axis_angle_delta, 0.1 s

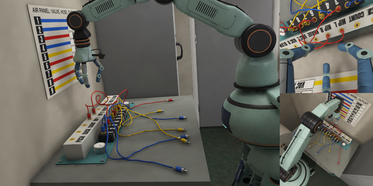R 652 9 1061, 3 -9 -100, 77 64 -4, 60, tips 0 -38 146, 33 19 147, -33 19 147. Base. Camera 253 1000 1271, 18 -95 -26, -98 -16 -11

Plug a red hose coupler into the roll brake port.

position: -1.7 -2.0 -0.1; gripper: 3.8; thumb: 0.0 1.1 0.1; index: -1.1 -0.6 0.0; middle: 1.1 -0.6 0.0
